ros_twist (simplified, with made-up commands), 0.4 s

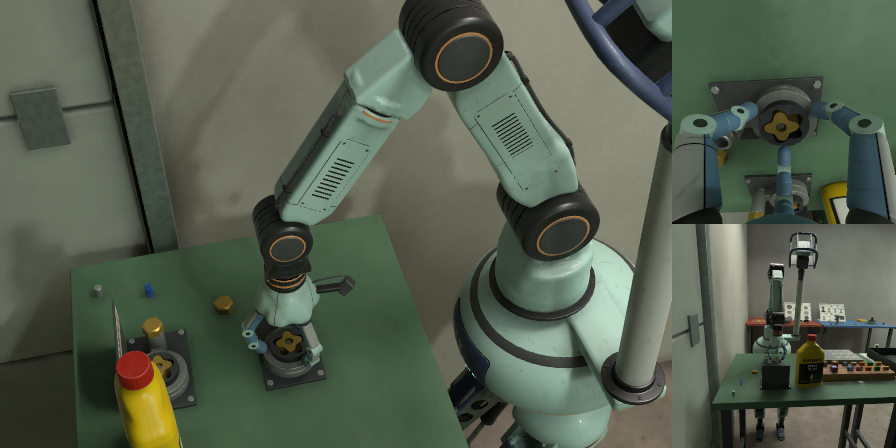R 374 -5 46, 1 0 -100, 57 82 0, 69, tips 0 -42 146, 36 21 146, -37 22 146. Base. Camera 507 820 1172, -17 -67 -72, -97 25 -1

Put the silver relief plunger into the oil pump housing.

twist: {linear: {x: 0.004, y: -0.004, z: 0.027}, angular: {x: -0.01, y: -0.04, z: 0.00}}
gripper: {position: 0.065}
thumb: {thumb_x: 0.000, thumb_y: 0.016, thumb_z: 0.000}
index: {index_x: -0.014, index_y: -0.007, index_z: 0.000}
middle: {middle_x: 0.016, middle_y: -0.010, middle_z: 0.000}
cmd_vel: {linear: {x: 0.000, y: 0.000}, angular: {z: 0.000}}
